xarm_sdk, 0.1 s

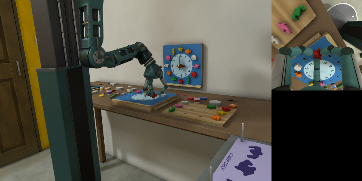R 246 206 70, 1 0 -100, -100 -5 -1, 24, tips 0 -21 136, 17 10 137, -18 11 137. Base. Camera 524 -734 325, -36 90 -22, 93 36 -6
arm.set_servo_cartesian([245.9, 206.0, 70.3, -179.4, -0.1, -87.0])
arm.set_gripper_position(140)
arm.move_thumb(0.0, -20.7, 136.0)
arm.move_index(16.9, 9.8, 136.6)
arm.move_middle(-18.3, 10.6, 136.7)
base.move(0.0, 0.0, 0.0)

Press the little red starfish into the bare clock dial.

arm.set_servo_cartesian([190.6, 213.0, 69.3, -180.0, -0.1, -87.0])
arm.set_gripper_position(55)
arm.move_thumb(0.0, -15.4, 132.8)
arm.move_index(7.5, 4.3, 130.3)
arm.move_middle(-7.8, 4.1, 129.5)
